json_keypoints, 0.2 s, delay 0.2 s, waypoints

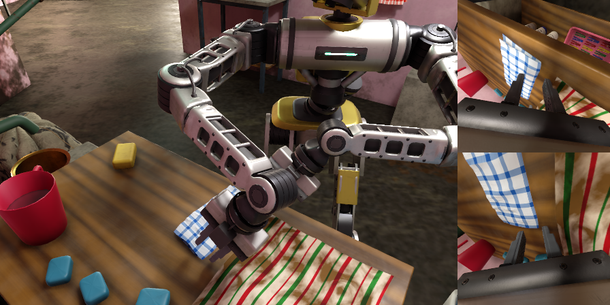R 516 -258 37, -8 -53 -85, 48 72 -49, 31. L 379 -163 37, 16 -63 -76, 50 71 -49, 35. Camera 888 -161 547, -79 -12 -60, -13 99 -2
{"right": {"points": [526.0, -195.0, 138.9, 503.9, -276.6, 50.0, 528.6, -239.4, 24.6]}, "left": {"points": [359.8, -86.5, 127.6, 392.3, -143.1, 23.3, 364.9, -182.0, 50.1]}}

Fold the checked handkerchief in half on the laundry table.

{"right": {"points": [507.2, -230.8, 190.5, 481.4, -318.9, 96.6, 537.4, -234.6, 62.8]}, "left": {"points": [352.8, -81.9, 177.1, 412.0, -101.5, 61.5, 353.3, -184.4, 94.9]}}
